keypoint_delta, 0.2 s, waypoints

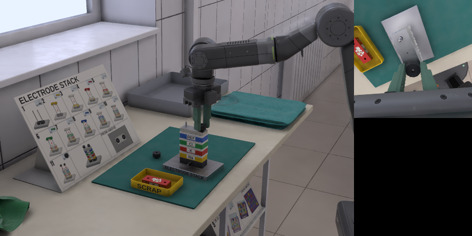R 76 581 1476, 0 100 0, 76 0 65, 25. Camera 739, 0 35 94, 100 0 0

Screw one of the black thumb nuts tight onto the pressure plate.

R500500500504500505496499496
